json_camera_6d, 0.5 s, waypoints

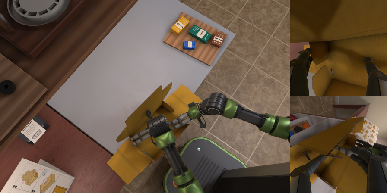R 137 125 1203, -81 47 34, -29 17 -94, 59, tips 0 -39 145, 12 37 147, -12 37 147. L 3 178 1197, -45 40 80, 74 -34 58, 126, tips 0 75 145, 12 -74 147, -12 -74 147. Base. Camera 1994, 0 -31 -95
{"right": {"position": [0.137, 0.125, 1.203], "rotation": [0.505, 0.863, 0.001, -0.293, 0.172, -0.940], "gripper": 0.059, "thumb": [0.000, -0.039, 0.145], "index": [0.012, 0.037, 0.147], "middle": [-0.012, 0.037, 0.147]}, "left": {"position": [0.003, 0.178, 1.197], "rotation": [-0.506, -0.851, 0.139, 0.736, -0.342, 0.584], "gripper": 0.126, "thumb": [0.000, 0.075, 0.145], "index": [0.012, -0.074, 0.147], "middle": [-0.012, -0.074, 0.147]}, "base": [0.000, 0.000, 0.000]}

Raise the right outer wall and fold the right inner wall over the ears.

{"right": {"position": [0.203, 0.061, 1.209], "rotation": [0.503, 0.859, -0.101, -0.531, 0.215, -0.820], "gripper": 0.044, "thumb": [0.000, -0.034, 0.145], "index": [0.012, 0.033, 0.147], "middle": [-0.012, 0.033, 0.147]}, "left": {"position": [0.004, 0.183, 1.206], "rotation": [-0.510, -0.847, 0.150, 0.721, -0.326, 0.612], "gripper": 0.126, "thumb": [0.000, 0.085, 0.141], "index": [0.012, -0.074, 0.147], "middle": [-0.012, -0.069, 0.148]}, "base": [0.000, 0.000, 0.000]}
